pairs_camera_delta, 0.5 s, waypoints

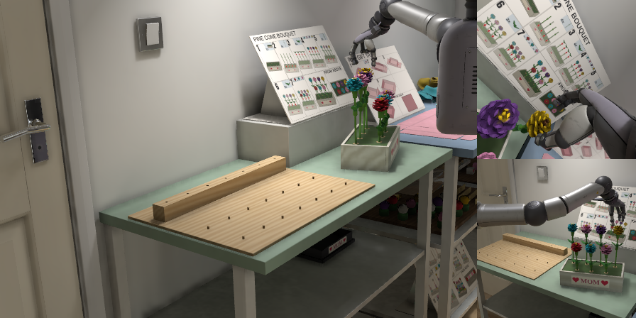R 402 -311 1976, 12 92 38, -70 -19 69, 56, tips 13 5 105, 20 74 105, 5 73 106, -8 34 55. Base. Camera 1311, -5 -96 -27

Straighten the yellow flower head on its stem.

position x=+8 y=+27 z=+15 rotation rx=+0.0 ry=+0.4 rz=+0.2 grip=+1 thumb thumb_x=+0 thumb_y=+0 thumb_z=+0 middle middle_x=+0 middle_y=+0 middle_z=+0 ring ring_x=+0 ring_y=+0 ring_z=+0 | base forward=+0 left=+0 turn_left=+0.0
